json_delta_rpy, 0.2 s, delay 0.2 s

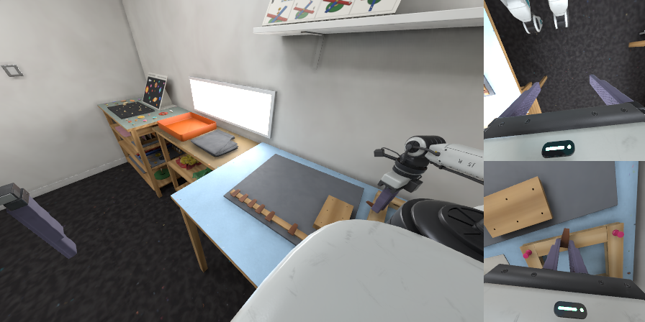R 50 -699 868, 0 0 -100, -35 -94 0, 21. L 426 113 1087, 0 0 -100, 0 100 0, 128. Base. Head -45 35. Camera 132 -62 1352, 58 -58 -57, -71 -71 0

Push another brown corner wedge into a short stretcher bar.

{"right": {"position": {"x": -27.4, "y": -34.1, "z": -1.0}, "rotation": {"roll": 0.1, "pitch": -0.1, "yaw": 7.7}, "grip": 0.00}}
